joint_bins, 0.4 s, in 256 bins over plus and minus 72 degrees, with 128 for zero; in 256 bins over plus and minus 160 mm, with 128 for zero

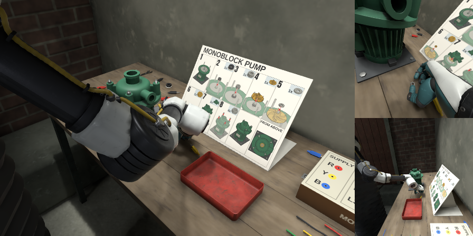R joints -4 42 72 70 -36 -8, 393 -492 10, 9 33 -94, 97 -25 0, 10, tips 18 29 107, 18 65 107, 7 44 73, -10 41 64, -22 40 57. Torso joints 443. Base. Camera -301 -446 592, 82 -7 -57, -10 -100 -1

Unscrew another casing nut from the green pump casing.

112 148 159 113 128 170 25 128 128 128 128 128 128 128 128 129 128 128 130 128 128 129 128 128 128 128
